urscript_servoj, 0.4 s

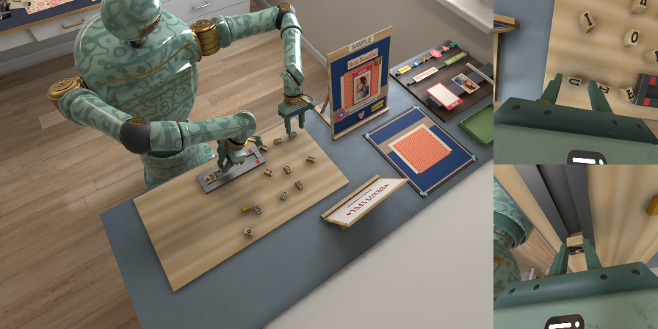R joints 119 -12 -109 68 -112 121 -46, 491 41 78, -6 -37 -93, 99 -17 0, 29. L joints 122 78 -111 119 -124 77 -166, 522 363 68, 38 -6 -92, -15 -99 0, 50. Torso joints 194. Base. Camera 870 -184 913, -35 31 -88, 62 79 3
servoj([2.0757, -0.2134, -1.8956, 1.1922, -1.9597, 2.1072, -0.7989]) # right
rq_move(188) # right
servoj([2.1252, 1.3538, -1.9294, 2.0759, -2.1572, 1.3514, -2.9032]) # left
rq_move(139) # left
set_torso([0.194])
set_base([0.000, 0.000, 0.0000])

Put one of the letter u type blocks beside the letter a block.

servoj([2.0631, -0.2116, -1.9031, 1.2058, -1.9679, 2.0807, -0.8203]) # right
rq_move(211) # right
set_base([0.000, 0.000, 0.0001])
